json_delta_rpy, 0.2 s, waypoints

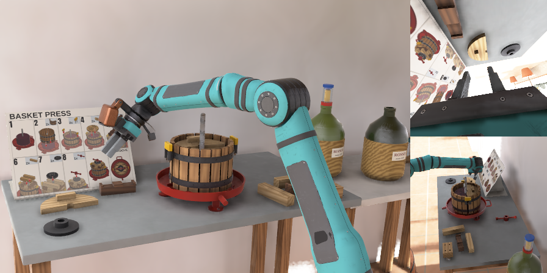R 888 309 165, 4 69 -72, -100 6 1, 40. Base. Camera -639 972 660, 80 -55 -26, -56 -83 4

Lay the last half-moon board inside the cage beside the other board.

{"arm": {"position": {"x": 7.6, "y": 60.6, "z": -42.8}, "rotation": {"roll": -0.1, "pitch": -0.4, "yaw": 0.5}}, "base": {"forward": 0.0, "left": 0.2, "turn_left": 0.0}}
